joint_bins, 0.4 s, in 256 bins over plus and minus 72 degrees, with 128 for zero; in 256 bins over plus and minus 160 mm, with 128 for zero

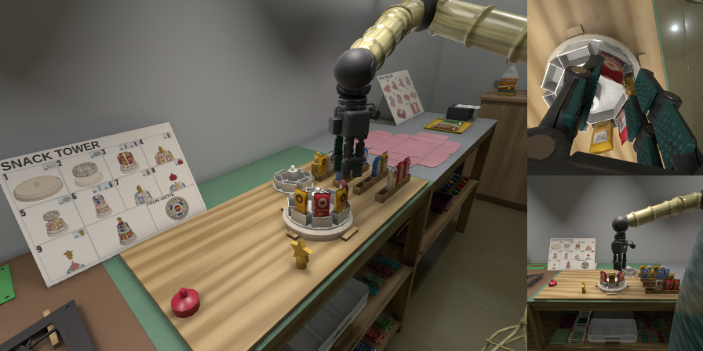R joints 120 48 58 119 -76 -73 44, 639 -192 955, 0 1 -100, -32 95 1, 34. Torso joints 600. Base. Camera 734 480 1246, 16 -89 -42, -99 -15 -5

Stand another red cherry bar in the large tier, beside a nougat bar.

135 153 123 145 122 120 100 78 129 128 128 128
